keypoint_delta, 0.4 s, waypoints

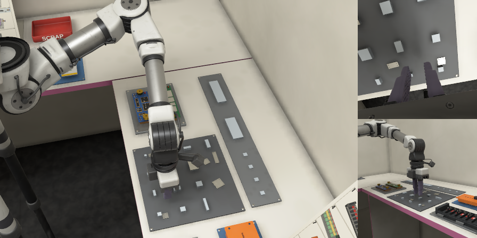R -39 964 645, 0 100 1, 23 1 -97, 24. Base. Camera 1018, 0 73 69, 100 0 0

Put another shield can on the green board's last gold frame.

R501524453501501497502501497 B500500500
